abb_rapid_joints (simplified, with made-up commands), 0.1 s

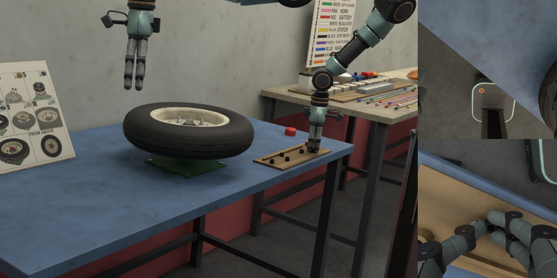R joints -42 38 78 47 -39 -91, 96 -496 26, 0 0 -100, 19 98 0, 1, tips 0 -10 145, 12 8 147, -12 9 147. L joints 50 -15 45 -10 -95 101, 637 90 315, 0 0 -100, 0 -100 0, 126, tips 0 75 145, 12 -74 147, -12 -74 147. Torso joints 939. Base. Camera 506 1303 528, -3 -96 -27, -100 1 9
T_ROB_R: MoveAbsJ [-42.2,37.9,77.6,46.9,-38.7,-91.1], v10, fine, tool0;
T_ROB_R: g_MoveTo 1.0;
T_ROB_R: Set_thumb [0.0,-9.6,145.5];
T_ROB_R: Set_index [11.5,8.3,146.9];
T_ROB_R: Set_middle [-11.5,8.8,146.8];
T_ROB_L: MoveAbsJ [49.6,-15.0,44.9,-9.7,-95.4,100.7], v10, fine, tool0;
T_ROB_L: g_MoveTo 126.1;
T_ROB_L: Set_thumb [0.0,75.1,145.4];
T_ROB_L: Set_index [11.5,-74.1,146.5];
T_ROB_L: Set_middle [-11.5,-74.1,146.5];
Set_torso [938.6];
Set_base [0.0,0.0,0.0];

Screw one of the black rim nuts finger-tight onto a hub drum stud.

T_ROB_R: MoveAbsJ [-43.2,38.9,79.2,46.8,-39.0,-89.6], v80, fine, tool0;
T_ROB_R: g_MoveTo 0.2;
T_ROB_R: Set_thumb [0.0,-1.8,142.3];
T_ROB_R: Set_index [11.5,1.2,143.9];
T_ROB_R: Set_middle [-11.5,3.0,144.1];
